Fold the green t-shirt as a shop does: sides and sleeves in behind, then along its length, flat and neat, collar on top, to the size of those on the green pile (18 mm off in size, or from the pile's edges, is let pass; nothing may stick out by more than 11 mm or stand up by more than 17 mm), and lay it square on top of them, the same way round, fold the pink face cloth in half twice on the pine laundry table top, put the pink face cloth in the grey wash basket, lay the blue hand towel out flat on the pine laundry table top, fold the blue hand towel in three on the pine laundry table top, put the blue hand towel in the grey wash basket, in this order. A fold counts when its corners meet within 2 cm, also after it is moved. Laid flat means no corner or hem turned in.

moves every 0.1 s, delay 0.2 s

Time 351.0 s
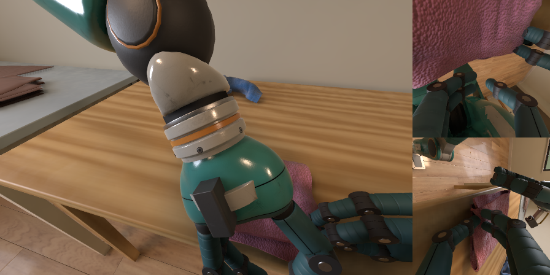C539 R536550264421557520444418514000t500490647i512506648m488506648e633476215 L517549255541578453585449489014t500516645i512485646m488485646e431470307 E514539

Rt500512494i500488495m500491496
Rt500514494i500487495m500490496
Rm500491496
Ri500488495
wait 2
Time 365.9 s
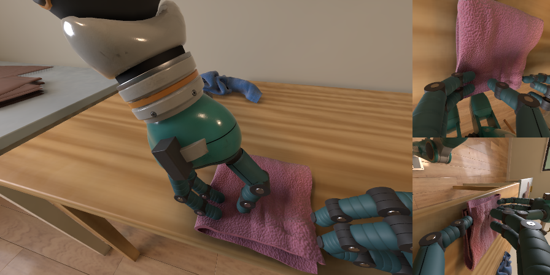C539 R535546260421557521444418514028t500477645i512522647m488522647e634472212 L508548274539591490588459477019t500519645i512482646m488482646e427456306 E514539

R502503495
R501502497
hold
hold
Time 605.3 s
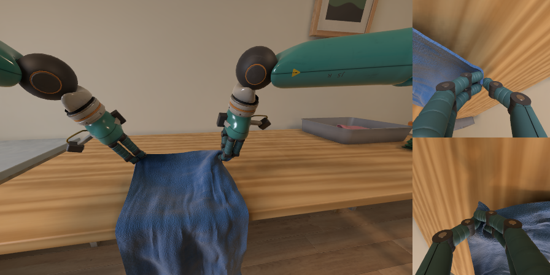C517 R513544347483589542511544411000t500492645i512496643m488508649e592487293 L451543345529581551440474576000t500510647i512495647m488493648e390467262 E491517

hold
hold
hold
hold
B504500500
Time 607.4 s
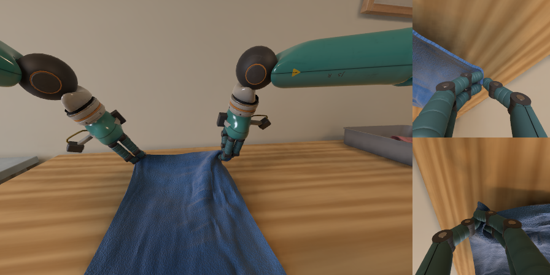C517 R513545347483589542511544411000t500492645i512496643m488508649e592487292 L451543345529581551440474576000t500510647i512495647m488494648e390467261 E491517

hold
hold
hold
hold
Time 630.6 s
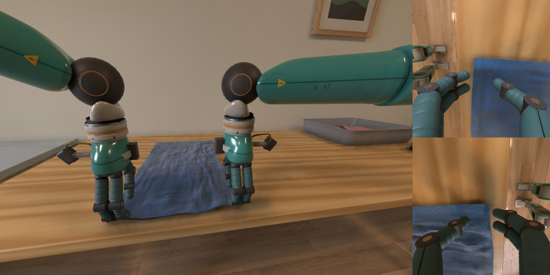C517 R515557322499600505515505401037t500472645i512526647m488527647e586494294 L457556313499600505485495599038t500528646i512473647m488473647e403466271 E491517

R498501501 L499501501
R495503501499500500500 L499503502499500499500
R494505501498500500500 L498505502498500499500
R494506501498500500500 L498506501498500500500e503501502
R495507501 L498507501
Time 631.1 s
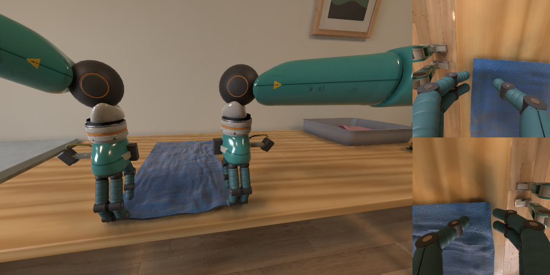C517 R513559322499600503515503401037t500472645i512526647m488527647e584495294 L456558314500600503485497599038t500528646i512473647m488473647e403467271 E491517

R496507500499500500500 L498507501499500500500
R498507500 L498507500
R499507500 L499505500
L500503500
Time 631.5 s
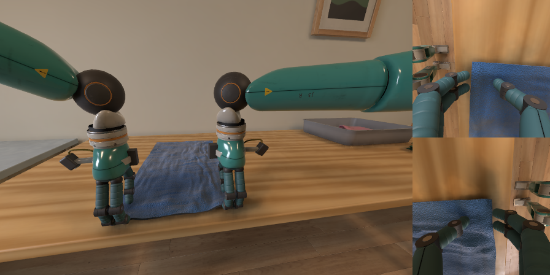C517 R512562322500600502515502401037t500472645i512526647m488527647e582496294 L456561314500600502485498599038t500528646i512473647m488473647e404469272 E491517

hold
R500500500
hold
hold
hold
R500501500
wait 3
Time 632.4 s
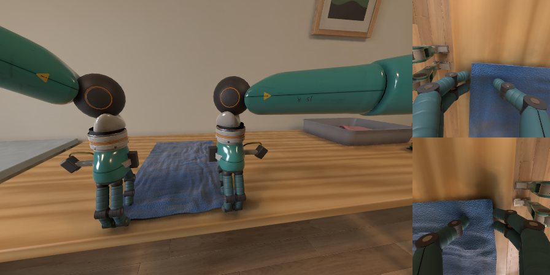C517 R512563322499600502515502401037t500472646i512527647m488527647e582497294 L456562314500600502485498599037t500528645i512473647m488473647e404469272 E491517

hold
R500502500 Lt500499499
hold
Rt500499501
Ri500501500
hold
Lt500501501
L500501500
Rt500499500
L500501500
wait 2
R499501501t500505500i500495500m500495500 L500501501t500495500i500505500m500505500
R499501502 L500501502
R499501503t500505500i500495500m500495500 L500501503t500495500i500505500m500505500
R500501502t500505500i500494500m500495500 L499501503t500495500i500505500m500505500
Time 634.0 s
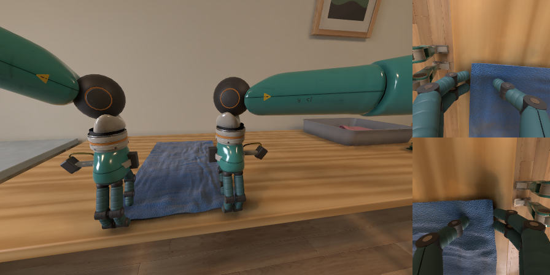C517 R512563323499600502515502401035t500474646i512526647m488525647e581497294 L456562314500600502485498599034t500526646i512475647m488475647e404469272 E491517

R500501502t500505500i500495500m500495500 L499501503t500495500i500505500m500505500
R500501503t500505500i500495500m500495500 L500501502t500495500i500505500m500505500
R499501503t500505500i500494500m500495500 L500501502t500495500i500505500m500506500
R499501502t500505500i500494500m500495500 L500501503t500495500i500505500m500505500
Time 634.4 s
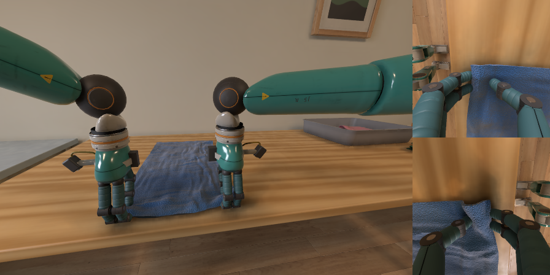C517 R512563324499600502515502401023t500479645i512519647m488519647e581497295 L455562316500600502485498599023t500521645i512481647m488481647e404470272 E491517

R500501502t500505500i500494500m500495500 L499501503t500495500i500505500m500506500
R500501503t500505500i500494500m500495500 L499501503t500495500i500505500m500506500
R500501503t500505500i500494500m500494500 L500501502t500495500i500505500m500506500
R500501503t500505500i500494500m500494500 L500501502t500495500i500505500m500506500
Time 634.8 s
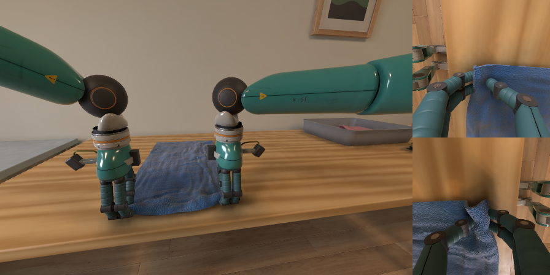C517 R511563325499600502515502401013t500484646i512513647m488515647e580497295 L455562317500600502485498599012t500515645i512486647m488486647e405470273 E491517

R500502503t500503500i500493499m500493499 L499501503t500495500i500505500m500506499
R500502503t500500499i500491499m500492499 Lt500495500i500506500m500507499
Ri500495498m500491498 Lt500494500i500506500m500508499
L500502501t500499499i500507499m500504498
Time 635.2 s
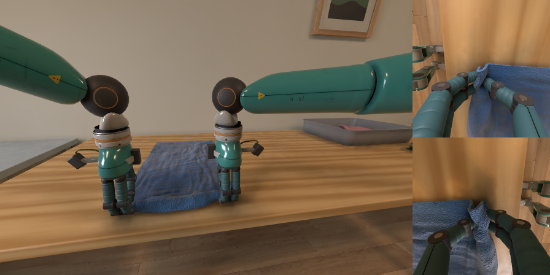C517 R511563326499600502515502401009t500486646i512512649m488512648e580497295 L455561318500600502485498599004t500511646i512491647m488489648e405470273 E491517

R500502501t500501500m500491499 Li500508499
Rm500492499 L499502501t500495498i500505498m500508497
Rt500503499i500494498m500495498 Lt500490497i500506497m500511497
Rt500509497i500491497m500492496 Lt500486495i500509495m500513495
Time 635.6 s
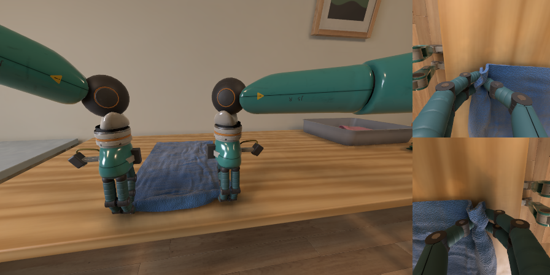C517 R511563327499600502515502401008t500484646i512510648m488508648e579497295 L455561318500600502485498599003t500512646i512494648m488490648e405470273 E491517

Rt500513495i500488496m500489494 Lt500485494i500510495m500514494
hold
hold
hold
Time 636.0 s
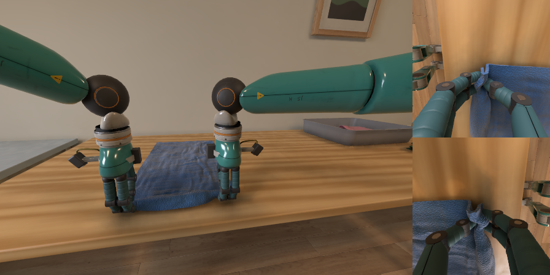C517 R511563327499600502515502401003t500486645i512505646m488507648e579497295 L455561319500600502485498599000t500510646i512494648m488493648e405470273 E491517

hold
R501499497 L500499496
R501497493 L500497492
R502495488 L501495487m500511495
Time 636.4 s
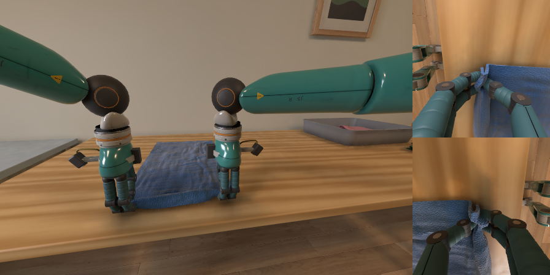C517 R511563327499600502515502401001t500487645i512504646m488506647e580496295 L455561318500600502485498599000t500510646i512493648m488493648e405470273 E491517

R503494484 L502494483
R503495480 L503495480
R504498477 L503497477
R504499475 L503499475
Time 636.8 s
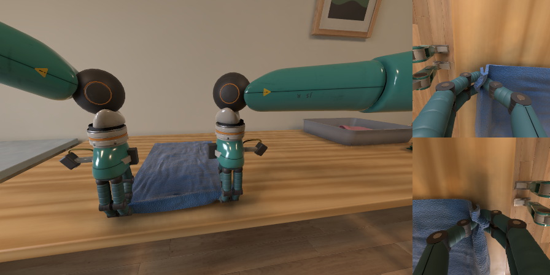C517 R512560321499600502515502401001t500487645i512504646m488505647e583496294 L456559312500600502485498599000t500509646i512493648m488493648e402467271 E491517

R504499474 L503499474
R504499474 L503499474
R504500475 L503499474e496494497
R504500476 L503499475
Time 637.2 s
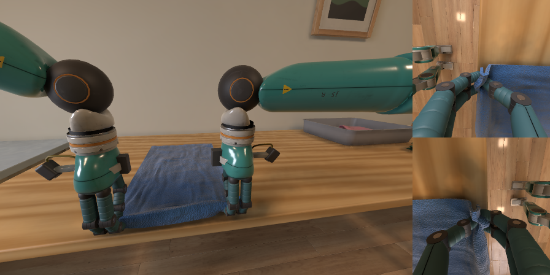C517 R514559309499600502515502401001t500487645i512504646m488505647e588497292 L458558301500600502485498599000t500509646i512493648m488493648e399466269 E491517

R504499475 L504499475
R504499474 L504499475
R504499475 L503499474
R503499475 L503499474
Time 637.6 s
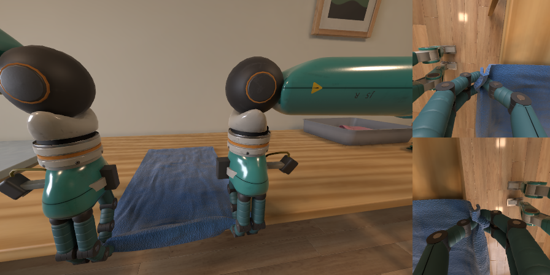C517 R515559298499600502515502401001t500487645i512504646m488505647e591498291 L459558290500600502485498599000t500509646i512493648m488493648e397464267 E491517

R503499476 L503499476
R504499478 L503499478
R503499481 L503499481e500498500
R502500485 L502499485e501497500
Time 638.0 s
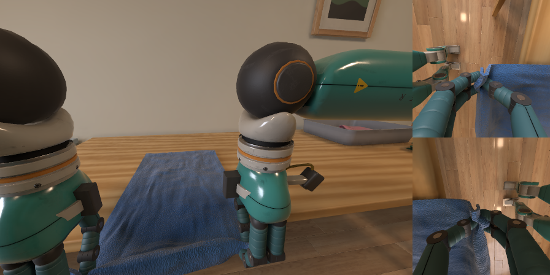C517 R517558288499600502515502401001t500487645i512504646m488505647e592500290 L461557279500600502485497599000t500509646i512493647m488493648e396464266 E491517

R502500490 L501499490
R501500495 L501500495
R500501499500500499500
R500500500 L500500500
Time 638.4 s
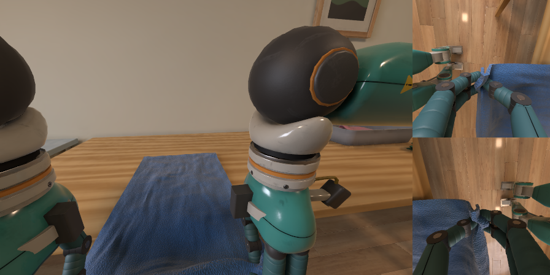C517 R518558282499600502515502401001t500487645i512504646m488505647e593501289 L462557273500600502485498599000t500509646i512493648m488493648e396464267 E491517

hold
hold
R500498502 L500497501
R500495504 L499494503499500500500
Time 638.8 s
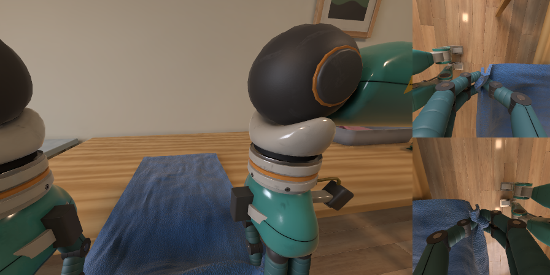C517 R518558282500600502515502401001t500487645i512504646m488505647e592501289 L462557273500600502485498599000t500509646i512493648m488493648e396464267 E491517

R499491506499500500500 L499492506
R499489507 L499490508
R499487510 L498488510499500500500
R498485512499500500500 L497485513
